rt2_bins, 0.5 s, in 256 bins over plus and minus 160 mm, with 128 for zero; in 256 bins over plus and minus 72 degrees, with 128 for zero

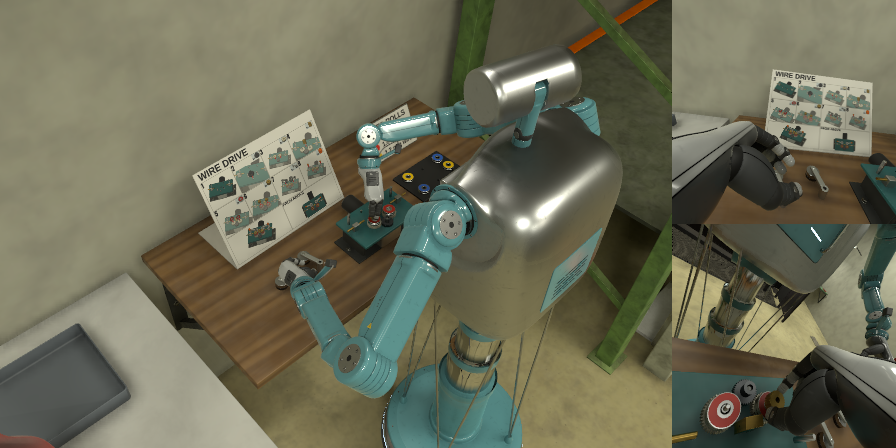R 401 19 118, 0 -1 -100, -77 64 -1, 11, tips 15 28 124, 16 65 126, 6 44 74. L 350 315 157, 26 -70 -67, -94 -35 0, 22, tips 15 -29 125, 24 -66 126, 6 -65 126. Base. Camera -483 970 1461, 50 -46 -73, -67 -74 0

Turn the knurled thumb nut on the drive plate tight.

0 128 128 128 128 128 37 255 129 138 125 130 117 124 128 128 124 128 128 128 128 128 128 196 128 128 128 128 128 128 128 128 128 128 128 128
